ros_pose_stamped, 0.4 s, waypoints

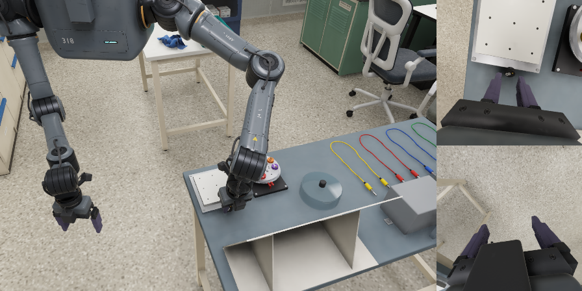R 463 -1 857, 0 0 -100, 0 -100 0, 94. L 359 455 862, -27 -11 -96, -38 92 0, 34. Base. Camera 1034 444 1717, -75 -4 -66, -6 100 1
right_pose: {position: {x: 0.4635, y: -0.0015, z: 0.8570}, orientation: {x: -1.000, y: 0.000, z: 0.000, w: 0.000}}
right_gripper: {position: 0.0940}
left_pose: {position: {x: 0.3592, y: 0.4551, z: 0.8616}, orientation: {x: 0.192, y: -0.970, z: 0.027, w: 0.145}}
left_gripper: {position: 0.0336}
base: {forward: 0.0000, left: 0.0000, turn_left: 0.000}

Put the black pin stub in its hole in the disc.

right_pose: {position: {x: 0.4632, y: -0.0021, z: 0.8569}, orientation: {x: -1.000, y: 0.000, z: 0.000, w: 0.000}}
left_pose: {position: {x: 0.3518, y: 0.4519, z: 0.8385}, orientation: {x: 0.191, y: -0.969, z: 0.030, w: 0.152}}
left_gripper: {position: 0.0000}
base: {forward: -0.0001, left: 0.0000, turn_left: 0.000}
